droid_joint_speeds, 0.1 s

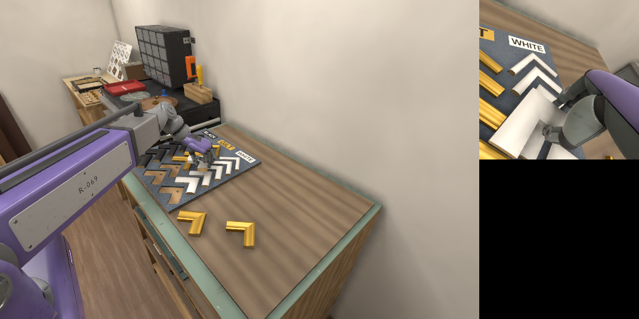R joints -42 85 109 -37 -80 85, 589 333 78, 0 -1 -100, 78 -62 1, 30, tips 17 25 124, 22 69 124, 3 69 124, -8 32 78, -19 33 70. Torso joints 693. Base. Camera 250 -318 590, 51 65 -57, 79 -61 1

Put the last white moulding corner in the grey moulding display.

[0.00, 0.00, 0.000, 0.00, 0.00, 0.00, 0.84, 0.000, 0.000, 0.000, 0.000, 0.000, 0.000, 0.000, 0.000, 0.000, 0.000, 0.000, 0.000, 0.000, 0.000, 0.000, 0.000, -0.175, -0.051, 0.00]
